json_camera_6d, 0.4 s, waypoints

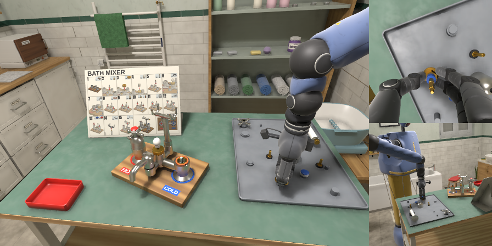R 305 164 664, 5 84 55, 50 -50 71, 19, tips 0 -21 176, 15 21 178, -15 21 178. Base. Camera 552, -6 -84 -54
{"arm": {"position": [0.305, 0.164, 0.664], "rotation": [-0.864, -0.234, 0.445, 0.500, -0.496, 0.710], "gripper": 0.019, "thumb": [0.000, -0.021, 0.176], "index": [0.015, 0.021, 0.178], "middle": [-0.015, 0.021, 0.178]}, "base": [0.000, 0.000, 0.000]}

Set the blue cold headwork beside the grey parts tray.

{"arm": {"position": [0.306, 0.168, 0.666], "rotation": [-0.864, -0.234, 0.446, 0.501, -0.495, 0.710], "gripper": 0.005, "thumb": [0.000, -0.009, 0.171], "index": [0.015, 0.011, 0.174], "middle": [-0.015, 0.010, 0.174]}, "base": [0.000, 0.000, 0.001]}
